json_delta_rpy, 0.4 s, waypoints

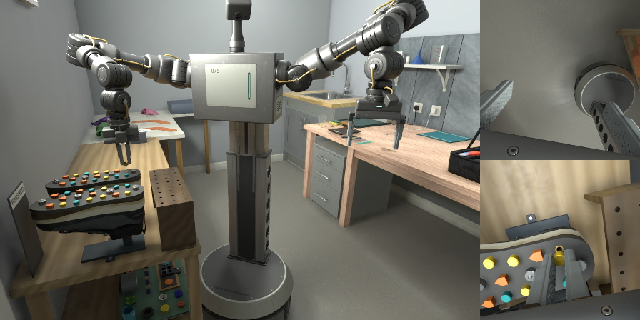R 469 -270 224, 0 0 -100, -63 78 0, 12. L 366 517 327, 0 0 -100, 0 -100 0, 110. Base. Camera 1236 421 569, -89 -31 -34, -33 95 -1

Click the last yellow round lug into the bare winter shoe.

{"right": {"position": {"x": -0.1, "y": -1.0, "z": -7.0}, "rotation": {"roll": -0.1, "pitch": -0.3, "yaw": 0.7}, "grip": 0.00}, "left": {"position": {"x": -0.1, "y": -0.4, "z": 0.0}}}
